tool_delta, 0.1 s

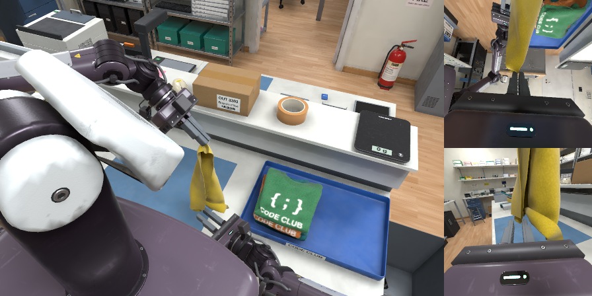R -62 786 489, -75 0 66, 66 0 75, 16. L -49 514 530, 68 64 -37, 47 0 88, 2. Base. Camera 975, -1 72 70, 100 1 0

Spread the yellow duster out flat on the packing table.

R500500500500500500492 L500500500500500500503 B500500500
